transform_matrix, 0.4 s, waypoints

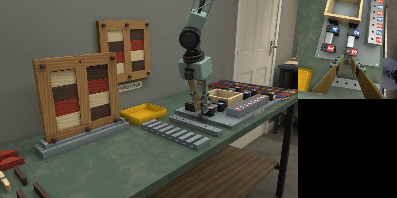R 728 -121 48, 1 -28 -96, -100 -2 0, 30. Base. Camera 87 803 412, 71 -65 -28, -69 -73 -3
matrix: 0.019 -1.000 0.006 0.728 -0.960 -0.020 -0.278 -0.121 0.278 -0.001 -0.961 0.048; gripper: 0.030
base: 0.000 0.000 0.000

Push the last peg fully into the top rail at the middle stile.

matrix: 0.019 -1.000 0.006 0.728 -0.961 -0.020 -0.277 -0.121 0.277 -0.001 -0.961 0.033
